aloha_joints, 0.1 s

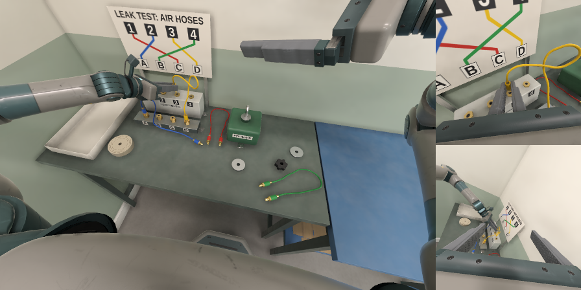R joints 75 26 -26 143 -110 87 18, 472 -3 1295, 51 81 -29, 83 -38 41, 128. L joints 74 73 -87 120 -143 31 50, 675 321 971, 79 -36 -50, -42 -91 -1, 14. Torso joints 683. Camera 126 16 1398, 56 12 -82, 20 -98 0
[1.289, 1.268, -1.516, 2.102, -2.503, 0.548, 0.881, 0.11, 1.317, 0.448, -0.460, 2.493, -1.914, 1.524, 0.322, 1.00, 0.683]

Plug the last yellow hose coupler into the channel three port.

[1.286, 1.267, -1.516, 2.101, -2.506, 0.547, 0.883, 0.00, 1.317, 0.448, -0.460, 2.493, -1.914, 1.524, 0.322, 1.00, 0.683]
